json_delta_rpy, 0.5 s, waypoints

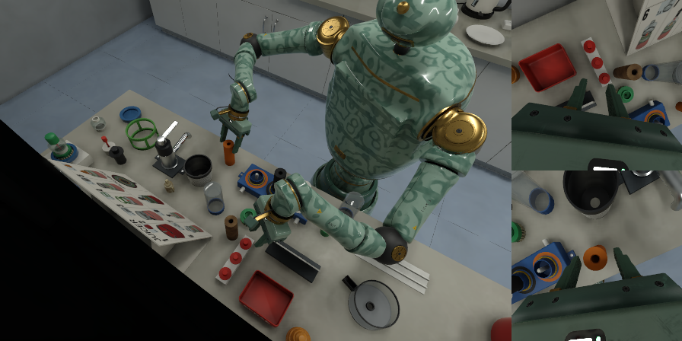R 492 -215 103, 33 9 -94, 23 -97 -1, 60. L 584 154 163, 37 -8 -93, -17 -99 2, 36. Base. Camera 743 398 898, -29 -48 -82, -88 48 3

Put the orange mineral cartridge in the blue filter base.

{"right": {"position": {"x": 7.7, "y": 1.6, "z": -23.0}, "rotation": {"roll": 0.5, "pitch": -0.1, "yaw": -0.1}}, "base": {"forward": 0.0, "left": -0.1, "turn_left": 0.0}}
